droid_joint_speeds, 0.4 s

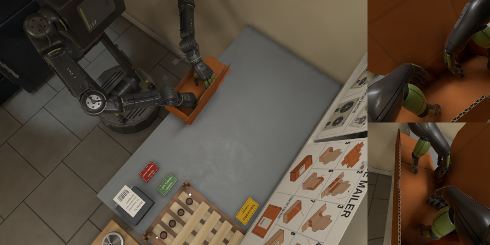R joints 68 18 -89 71 73 -44 -3, 543 9 819, -2 -5 -100, 54 84 -6, 52, tips 15 14 124, 21 80 125, 4 82 125, -13 81 122, -27 83 109. L joints 41 42 -66 98 10 -41 67, 555 131 832, 29 -20 -94, -94 15 -32, 61, tips 15 -8 125, 21 -84 125, 4 -85 125, -13 -86 122, -27 -88 109. Torso joints 449. Base. Camera 802 -403 1982, -17 27 -95, 80 60 3

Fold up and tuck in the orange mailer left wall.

[0.00, 0.00, 0.00, 0.00, 0.00, 0.00, -0.01, 0.38, 0.000, 0.000, 0.000, 0.000, 0.000, 0.000, 0.001, -0.003, 0.000, 0.000, 0.000, 0.000, 0.000, 0.000, 0.000, -0.09, 0.50, 0.13, 0.25, 0.68, 0.12, 0.13, 0.36, 0.000, 0.000, 0.000, 0.000, 0.000, 0.000, 0.000, 0.000, 0.000, 0.000, 0.000, 0.000, 0.000, 0.000, 0.000, 0.000, 0.000, 0.000, 0.000]
